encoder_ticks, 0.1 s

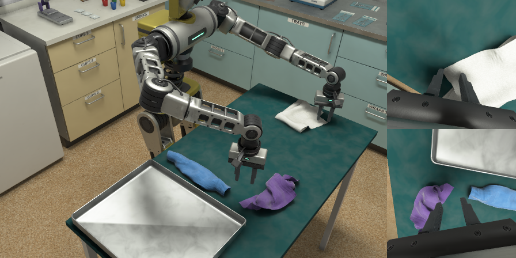R joints 97 47 -113 80 -82 73 -77, 514 -300 120, 0 1 -100, -95 -31 0, 39. L joints 59 28 -51 48 55 -87 -56, 572 304 28, -1 0 -100, -93 -37 1, 34. Torso joints 478. Base. Camera 881 -1111 1003, -45 64 -62, 81 58 1
3150,2580,761,2957,1120,2877,1171,39,2718,2361,1465,2591,2674,1053,1406,34,478,0,0,2048

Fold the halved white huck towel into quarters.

3150,2580,761,2957,1120,2877,1170,39,2714,2349,1464,2563,2669,1073,1400,34,478,0,0,2048
